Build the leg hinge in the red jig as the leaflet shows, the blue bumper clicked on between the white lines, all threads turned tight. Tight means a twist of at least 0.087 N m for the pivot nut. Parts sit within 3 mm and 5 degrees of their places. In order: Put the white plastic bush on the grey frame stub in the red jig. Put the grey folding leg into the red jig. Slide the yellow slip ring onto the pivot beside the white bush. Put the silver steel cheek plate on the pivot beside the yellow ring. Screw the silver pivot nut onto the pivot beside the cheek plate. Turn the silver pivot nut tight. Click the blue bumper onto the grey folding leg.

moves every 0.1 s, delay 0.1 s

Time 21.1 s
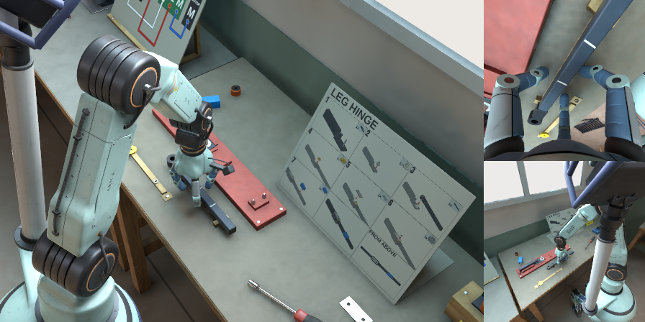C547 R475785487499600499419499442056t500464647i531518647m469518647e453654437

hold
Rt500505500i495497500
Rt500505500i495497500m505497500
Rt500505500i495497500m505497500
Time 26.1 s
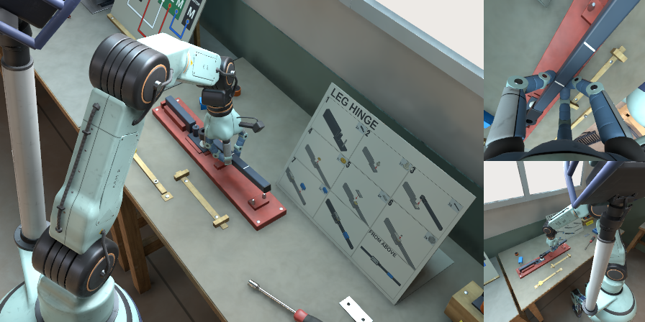C547 R494772501511599491423503436010t500477646i502506644m492506642e456658444

R498502502
R499501501
R500500499
R501500498
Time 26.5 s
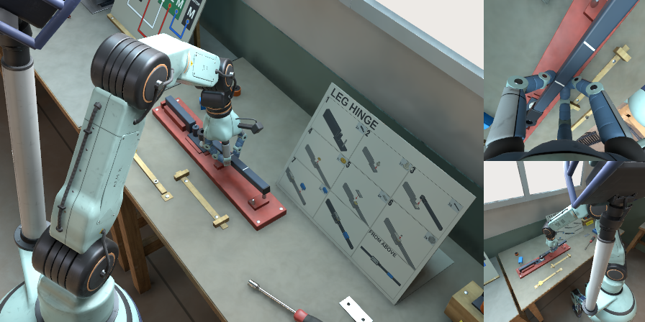C547 R494773501511599491423503436010t500477646i502506645m492506642e456658445

R501500498
R502500498
R502500498
R501502498502500501500
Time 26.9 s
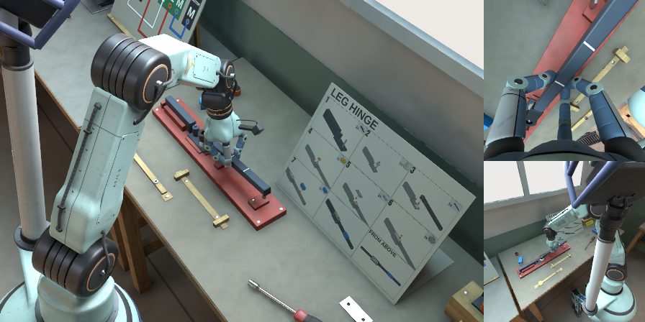C547 R495773501511599491423503436010t500477646i502506645m492506642e456658444

R501505499503500502500t499534479i474472469
R501507499504500502500
R500509499504500503500
R500510499504500503500
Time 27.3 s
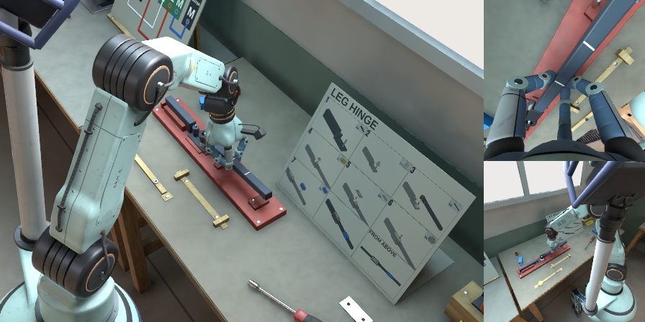C547 R495776500509600496423504436010t500476646i502506645m492506642e457659444

R500510500504500502500
R500510500503500502500
R500510499
R500507499501500501500
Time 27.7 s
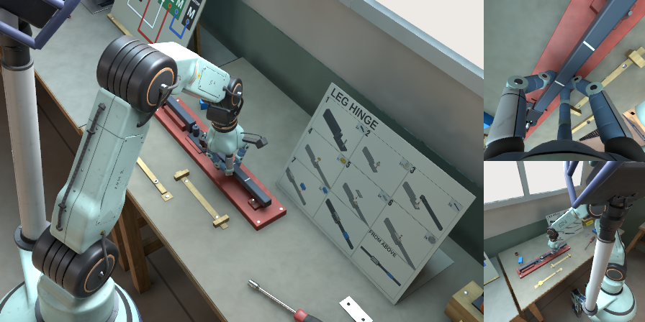C547 R495780500505600500423504436010t500476646i502506645m492506642e459659444

R500502500
hold
Rt499534479i475472470
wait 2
Rt499519491i484485486m516490489
Rt500501500i499500500m501500500
Rt500498500i502501500m498501500
Rt500496500i503502500m497502500
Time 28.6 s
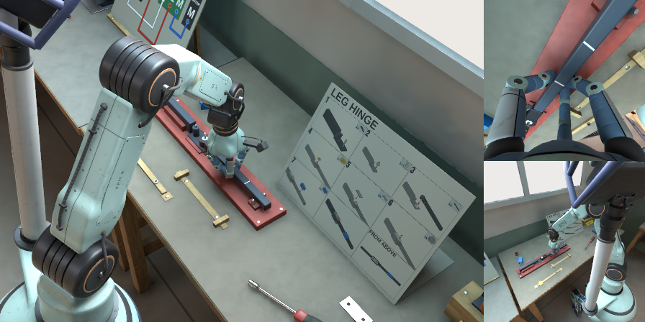C547 R495781500504600501423504436011t500476646i502506645m492506643e459660444

Rt500490500i514506500m490506501
R500501500t500485500i527511500m485508503
Rt500490500i528511500m485508503
Rt500499500i516506501m489505502
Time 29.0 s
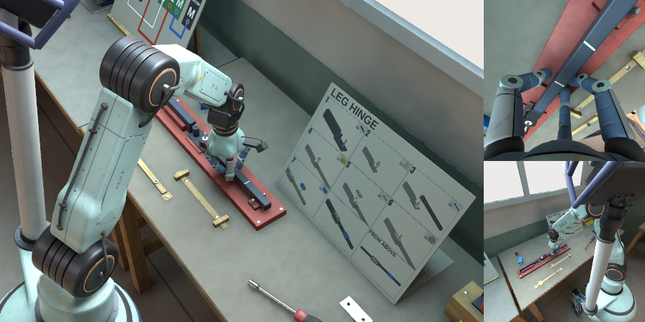C547 R495782500504600501423504436032t500466647i514511646m484511644e460660445

Rt500506500i505501501
Rm496501501
hold
hold
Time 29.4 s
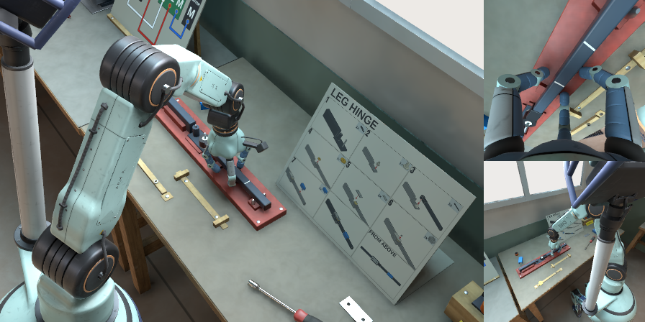C547 R495782500504600501423504436050t500466647i529517647m473516646e460660445

R499495501
R498486501
R493479501
R485476501
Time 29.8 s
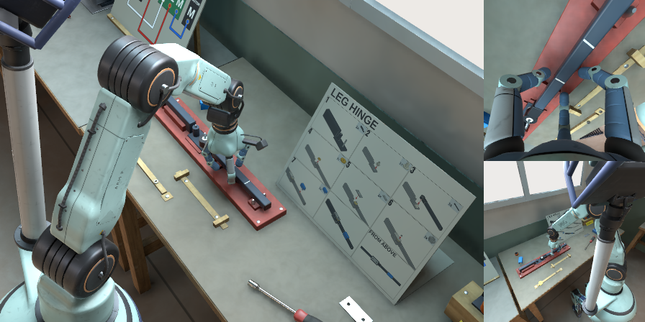C547 R495779500505600501423504436050t500467647i529517647m472516647e458659443

R476477503
R468479504
R473486503
R486494501
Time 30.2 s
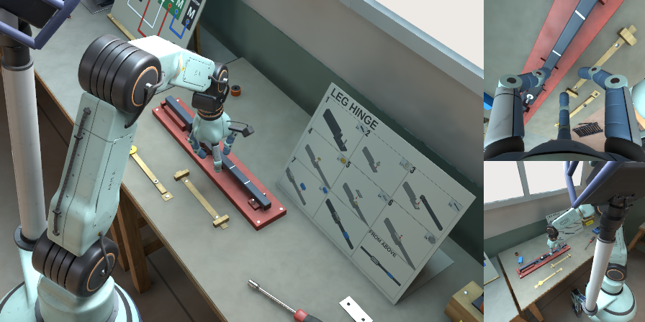C547 R483768502505600501423504436050t500467647i529517647m472516647e451653437

hold
R501500500
hold
Rt500497501i502501501m498502501
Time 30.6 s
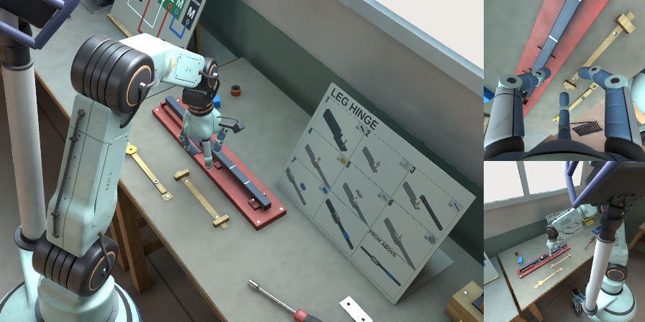C547 R481768502504600501423504436050t500467647i529517647m472516647e451653437

Rt500486503i512507503m487507503
Rt500471504i527516504m472516504
Rt500458500i536521500m463521500
Ri532518497m468519497
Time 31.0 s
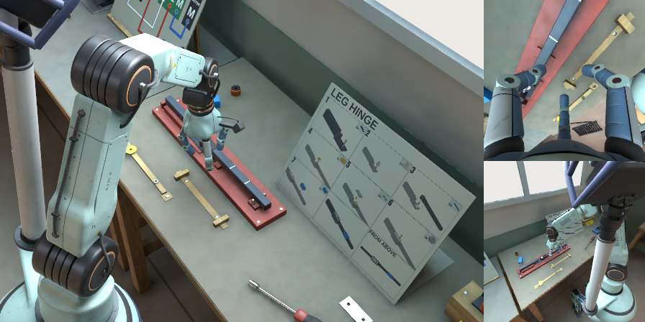C547 R481767502504600501423504436075t500454650i539523650m461522650e451653437

Rt500479496
Rt500489497m492505497
Rt500494498
Rt500497499i501501499
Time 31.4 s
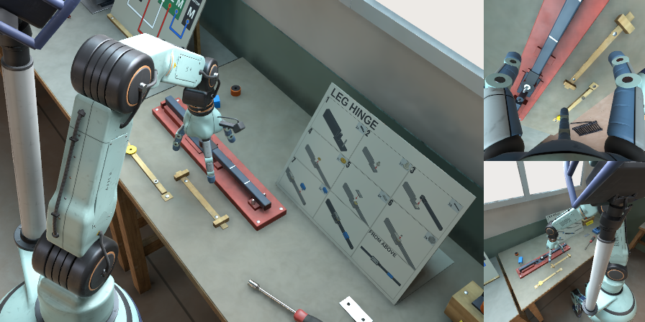C547 R481767502504600501423504436142t500418647i571540647m430541647e451653437

R499500501t500505500i496498499m504498499
R490500505t500514500i490494500m510494500
R478500510i490495500m510494500
R465500516500501500500t500510500i490495500m510494500
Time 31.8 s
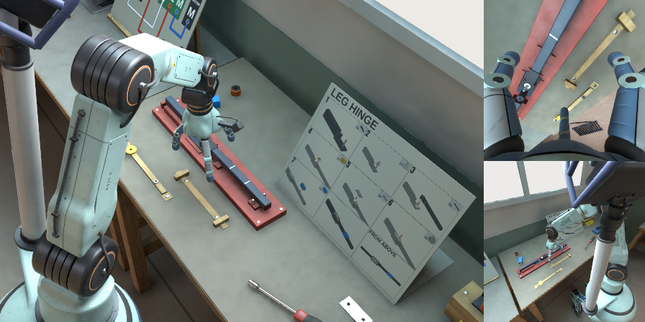C547 R478767503504600501423504436132t500426647i564537647m436537647e450653437

R456500520500502501500t500506500i491495500m509495500
R452500522500502501500t500505500i491495500m509495500
R452500523500502501500t500505500i491494500m510494500
R452500523500502502500t500506500i491495500m510494500
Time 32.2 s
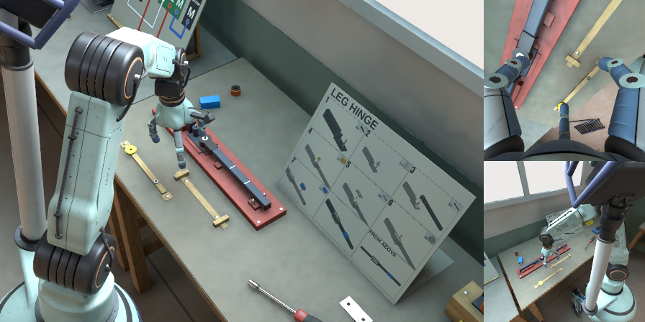C547 R462767511504600501422504438112t500434647i555532647m446531647e446654441

R453501522500502502500t500507500i491494500m510494500
R453505522500502502500t500508500i490495500m510494500
R455511521500502502500t500508499i490494498m510494496
R466519516t500509500i490494494m510494492
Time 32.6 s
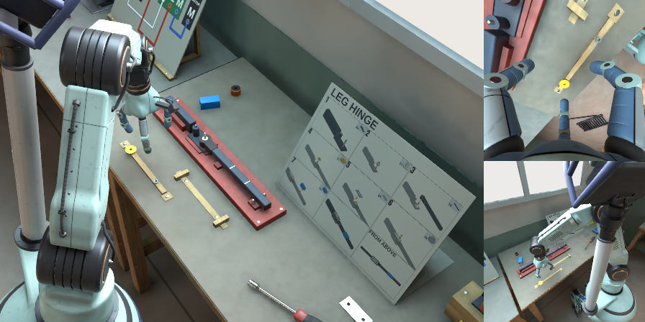C547 R438769522502600500419502441086t500443647i543525647m459524647e439657452

R479526509500501502500t500509500i490494490m510494489
R491523504t500510499i489494487m510495489
R498517501501501501500t500512493i496498494m504498494
R500509500t500512490i496498495m503498496
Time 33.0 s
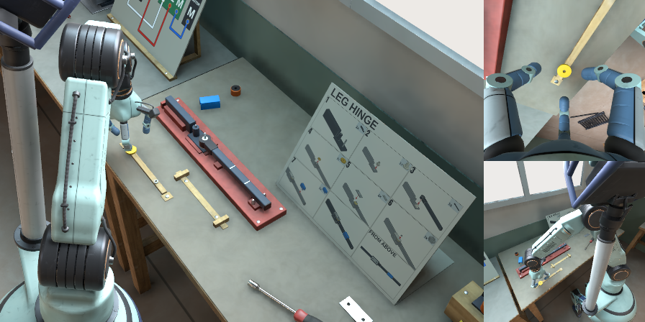C547 R430778525500600499419500442062t500453647i531518638m470517636e437661458

R500503500t500512488i498499498
Rt500511496i492495495m507496496
Rt500498502i499499499m501500499
Rt500499500
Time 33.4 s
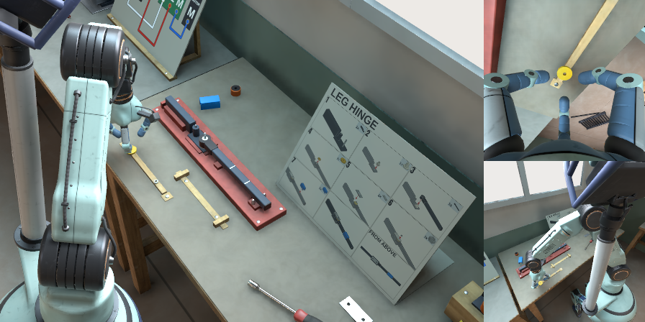C547 R430780525500600500418500442045t500468635i526515632m474515632e437661459

Rt500500496m497501502
Rt500506495i495497498m505497498
Rt500511495i486492492m514492492
Rt500500499i501501500m499501500
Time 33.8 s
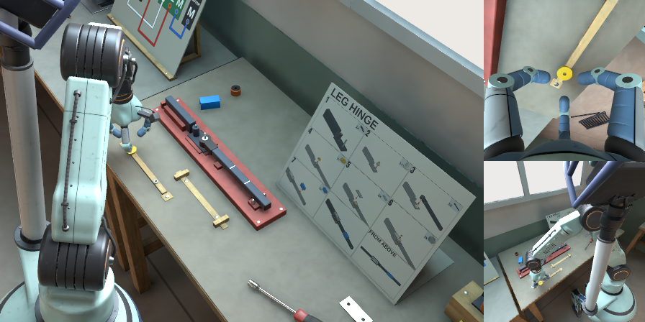C547 R430780525500600500418500442043t500469634i525514632m474515632e437661459

hold
Rt500495501i509505505m491505505
hold
hold
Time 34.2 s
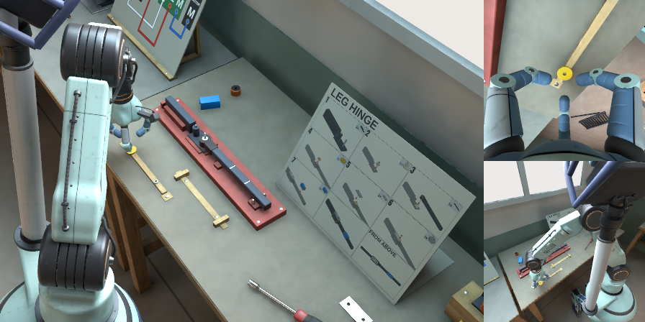C547 R430780525500600500418500442043t500470633i525515632m475515632e437661459

hold
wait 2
R500511500
R499522500
R499524500
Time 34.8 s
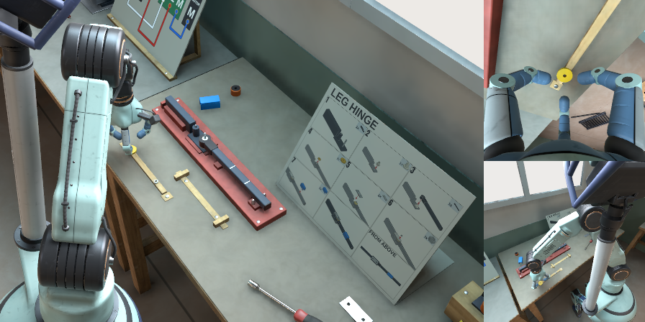C547 R430785525500600500418500442044t500470633i526515633m474515633e437663462

R500518500
R500510500
hold
hold
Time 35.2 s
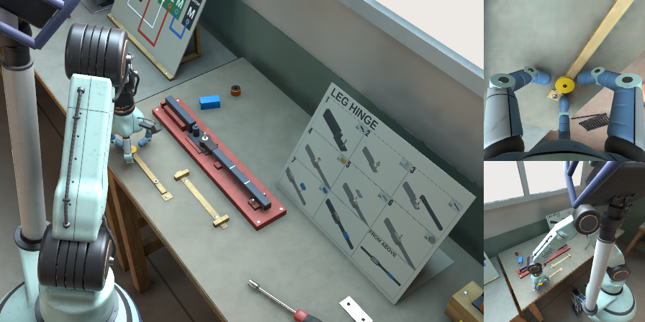C547 R429790525500600500418500443044t500470633i526515633m474515633e437665465

hold
Rt500503500i495498500m504498500
hold
Rt500506500i495497500m504497500
Rt500505500i495497500m504497500
Rt500504500i496497500m504497500
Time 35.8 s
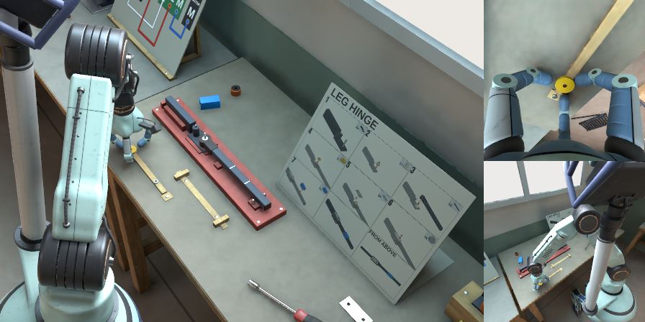C547 R429790525500600500418500442037t500473633i522513633m477513633e437665465

Rt500503500i495497500m504498500
Rt500503500i495497500m505498500
Rt500503500i495497500m505498500
Rt500504500i495497500m504498500
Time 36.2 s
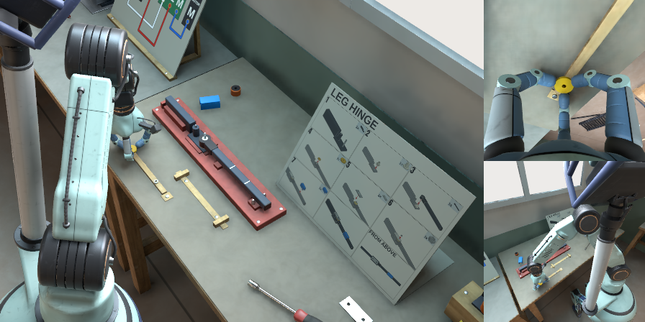C547 R429790525500600500418500442026t500478633i517510633m481511633e437665465

Rt500500499i498499498m502499499
Rt500502498i495498496m504497497
Rm505497496
hold
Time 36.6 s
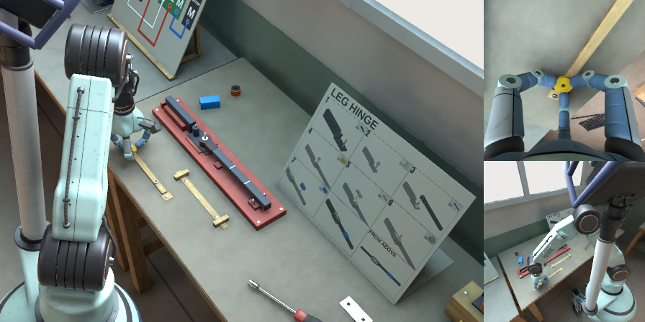C547 R429790525500600500418500442023t500478633i516509633m483510633e437665465

hold
R500496500
R500491500
R500485500i496498498m504498498
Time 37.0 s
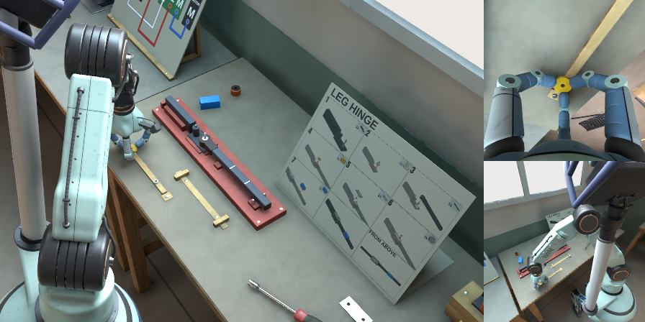C547 R429789525500600500418500442023t500478632i515509632m483509632e437664463

R500479500
R500470500499500500500
R503463500
R517466501
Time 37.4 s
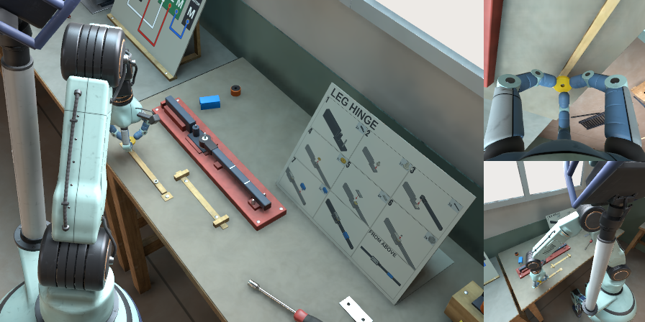C547 R429780525500600500418500442023t500478633i515509632m483509632e437661459

R532475501
R543487502
R550496502
R552501502
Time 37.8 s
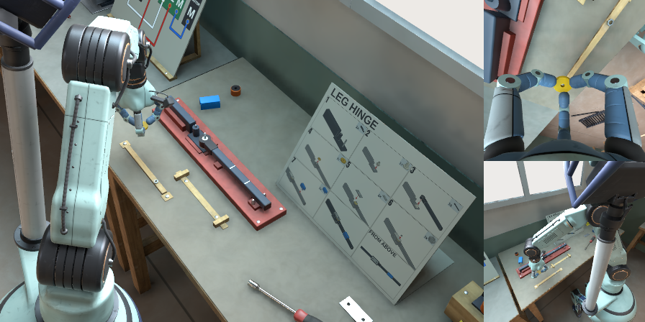C547 R442768526500600500418500442023t500478633i515509632m483509632e441658453

R552501502
R553500502
R550500502
R540501501
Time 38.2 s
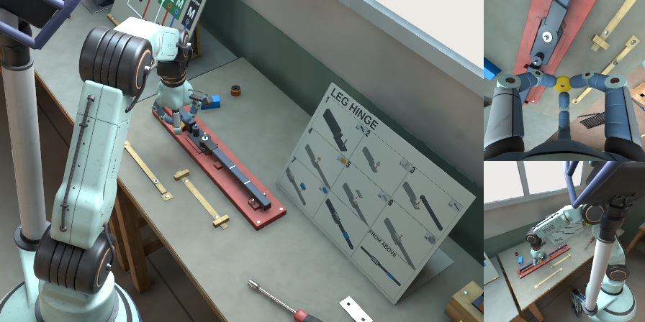C547 R465768527500600500418499442023t500478633i515509632m483509632e449661454

R527500501
R513500500
R504500500
hold
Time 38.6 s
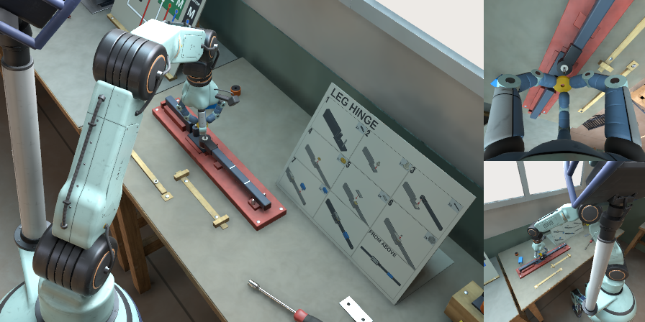C547 R478769527500600500418500442023t500478633i515508632m483509632e454663455

hold
hold
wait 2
R501508498
R502514496500500499500
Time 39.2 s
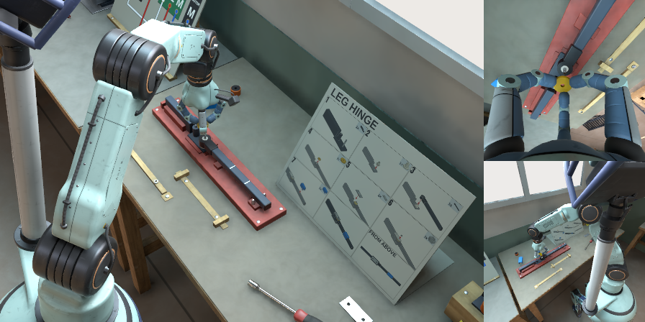C547 R478769527500600500418500442023t500478633i515508632m483509632e454663455

R502514497
R502510499
R501509499
R500509499
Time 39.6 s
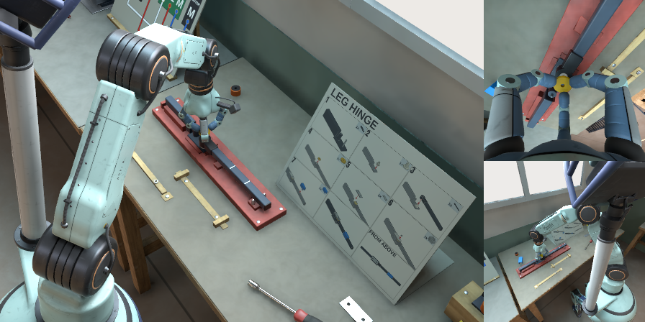C547 R479775526501600500418501442023t500478633i515508632m483509632e455665457

R499510500
R500510501
R500507500t500503498i497498499m503497498
R500502500
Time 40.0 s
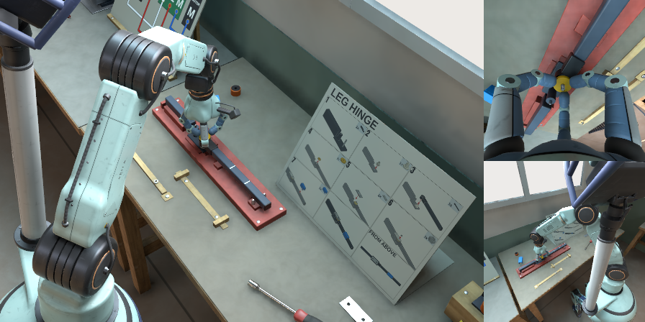C547 R479779526501600499418501442023t500478633i515509632m483509632e455666458

hold
hold
Rt500502499i499499499m502499499
Rt500500501i499500500m500501500
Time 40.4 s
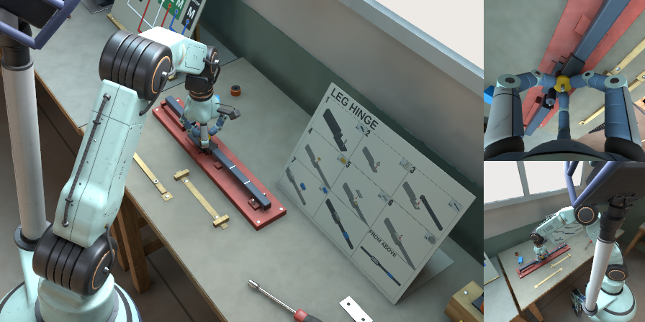C547 R479779526501600500418501442023t500478632i515509633m483509632e455666458

Rt500497500i502501500m498502500
Rt500495500i504502500m496503500
Ri507504500m495503500
Rt500498500
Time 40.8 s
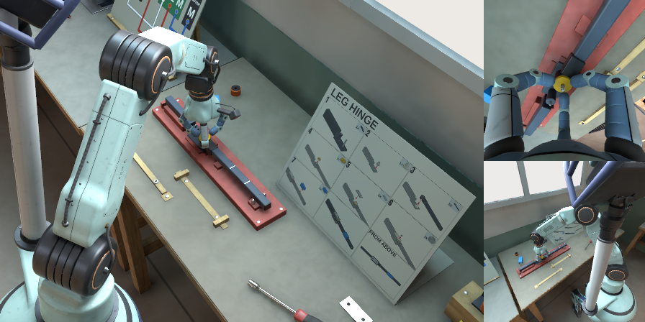C547 R479779526501600500418501442030t500474632i519510633m480511632e455666458

hold
hold
hold
hold
R500488500500502500500t500495500i505503499m495503500
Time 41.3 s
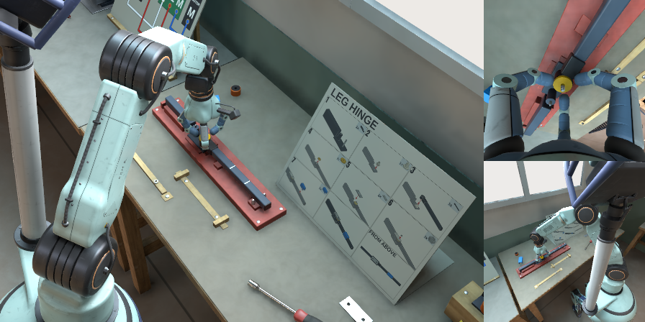C547 R479779526501600500418501442035t500474632i522513633m478512632e455666458

R500476499500504500500t500494500
R503473496500510500500i505503500m495503500
R507478491500516500500
R513487483500518500500
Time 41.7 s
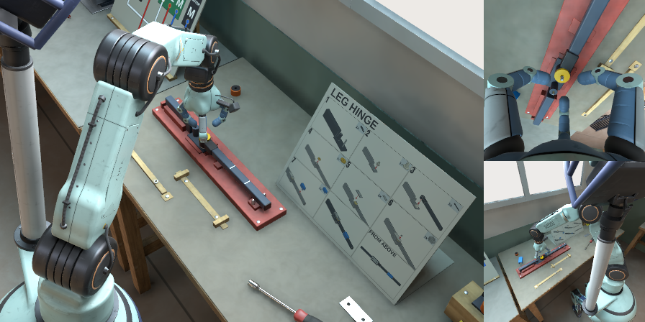C547 R480768524501600500411501455047t500468632i527515633m473515632e454662453

R517496475499518500500
R520500472499519500500
R521500472500519500500
R520500472500519500500
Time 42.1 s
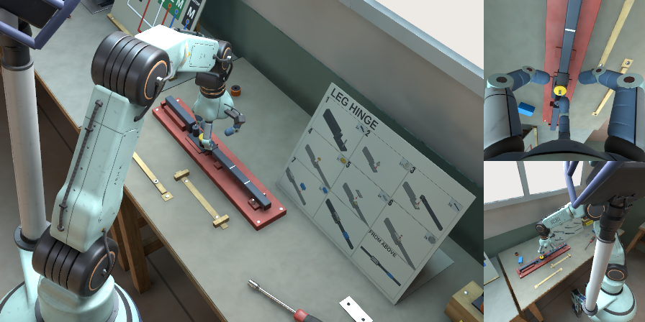C547 R487767514501600499402501479048t500468632i528516633m472516632e455660448

R520500472500519500500
R520501472499519500500
R520500472499519500500
R520500473500518500500
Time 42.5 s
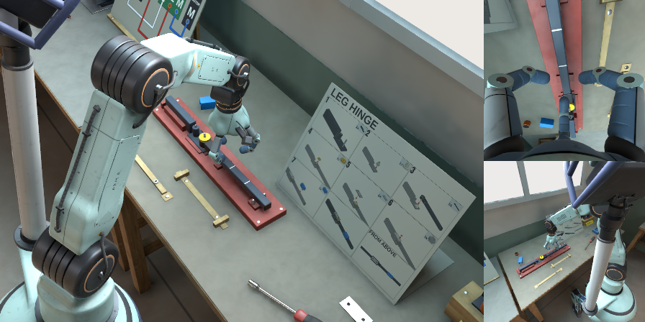C547 R496768502500600499400500508048t500468632i528516633m472516632e457657441

R520500472500519500500
R520500472499519500500
R520500472499519500500
R520500472500519499500
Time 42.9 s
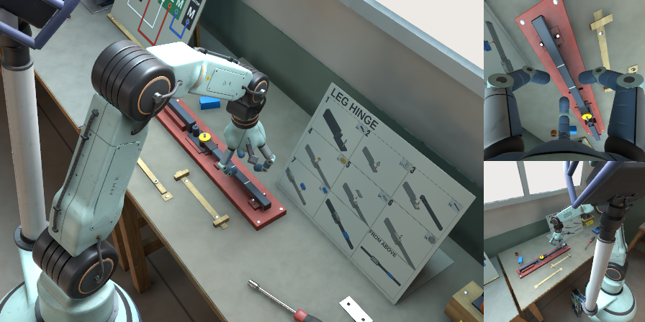C547 R505768489499600499407500536048t500468632i528516633m472516632e458656436

R520500472500519499500
R520501472499518500500
R520501472499518500500
R520500473500519500500
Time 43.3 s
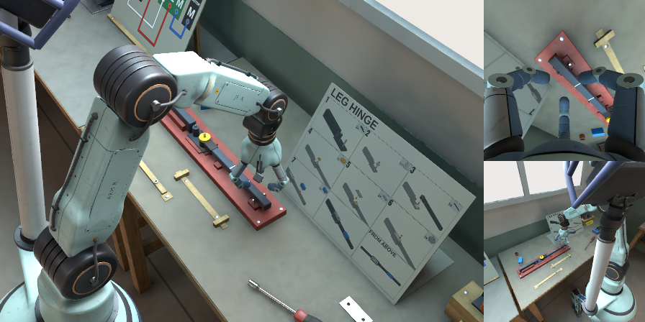C547 R514768477499600499421500561048t500468632i528516633m472516632e460655432

R520500472500519500500
R520500472499518500500
R520500473499519500500
R520500473499519499500
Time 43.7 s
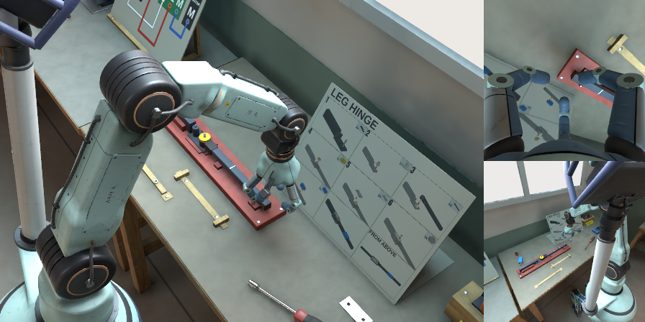C547 R523768464499600500442500581048t500468632i528516633m472516632e462655428

R520500472500518499500
R520500471500519500500
R520501472499519500500
R521501473499519500500
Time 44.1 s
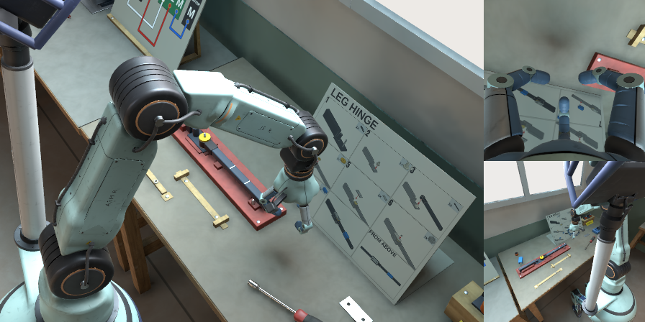C547 R532768452499600500468500595048t500468632i528516633m472516632e465656425

R521500473500519499500
R520500472500519499500
R520500472499519500500
R520500472499519500500
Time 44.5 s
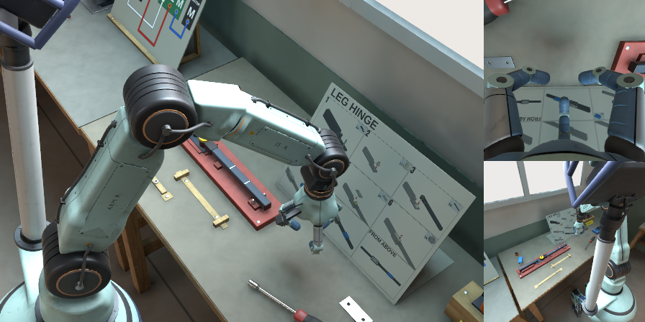C547 R541768440499600500496500600048t500468632i528516633m472516632e470658423

R520500473499518499500
R520500473500518499500
R519501472500518500500
R520501472499519500500
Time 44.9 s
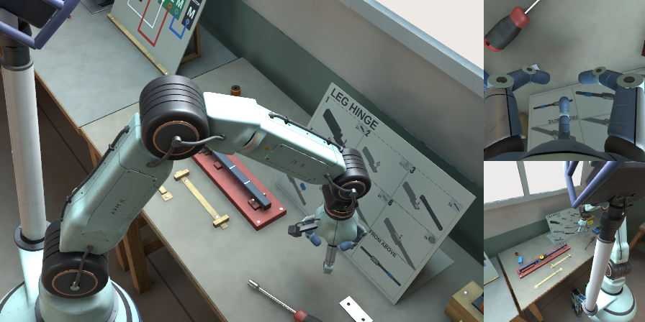C547 R550768427499600501524500597048t500468632i528516633m472516632e475661420

R521501472499519500500
R519503474500519500500
R517507476500519499500
R514511481499519499500
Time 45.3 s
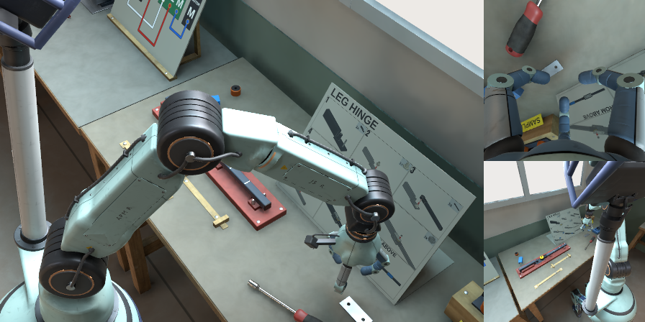C547 R560769414499600501554500584048t500468632i528516633m472516632e483666415

R512515484499519500500
R509520489499519500500
R506523493500518499500
R502520496500514499500
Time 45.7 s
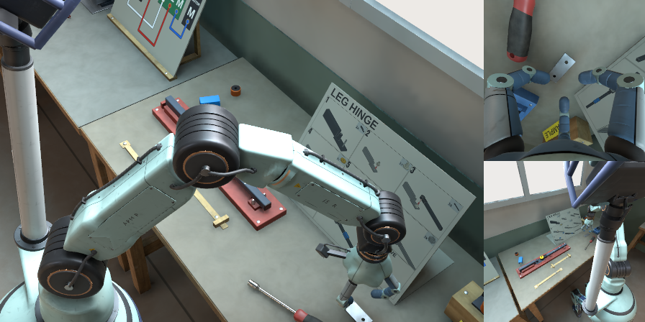C547 R564778409499600500576500565048t500468632i528516633m472516632e489671413

R500515498500510500500
R500508500
hold
hold
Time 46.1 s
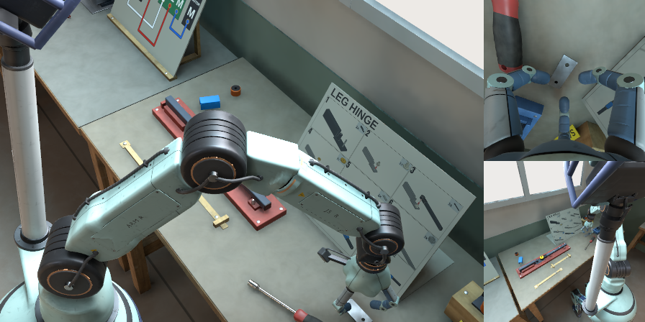C547 R564782408499600501582500558048t500468632i528516633m472516632e491672413

hold
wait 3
R502512499499500499500
R504522498
R504521498
